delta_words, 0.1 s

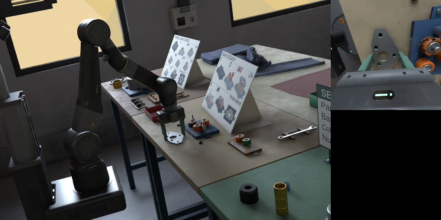R -75 682 1611, 0 100 0, 94 0 34, 72. Base. Camera 697, -6 33 94, 99 17 0

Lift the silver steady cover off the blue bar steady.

R up 1 open 16 B500500500
